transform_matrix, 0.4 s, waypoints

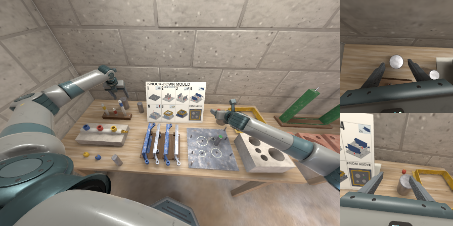R 762 -87 932, 79 22 -57, 27 -96 0, 94. L 654 644 927, 30 17 -94, 49 -87 -1, 83. Base. Head 21 46. Camera 131 32 1481, 65 25 -72, 36 -93 0
right matrix: 0.552 0.266 0.790 0.762 0.155 -0.964 0.216 -0.087 0.819 0.003 -0.574 0.932; gripper: 0.094
left matrix: 0.821 0.488 0.297 0.654 0.457 -0.873 0.172 0.644 0.343 -0.005 -0.939 0.927; gripper: 0.083
base: 0.000 0.000 0.000
head: 0.372 0.801

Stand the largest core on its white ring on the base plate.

right matrix: 0.568 0.100 0.817 0.763 0.059 -0.995 0.081 -0.134 0.821 0.002 -0.571 0.930
left matrix: 0.821 0.488 0.297 0.654 0.457 -0.873 0.172 0.644 0.343 -0.006 -0.939 0.927
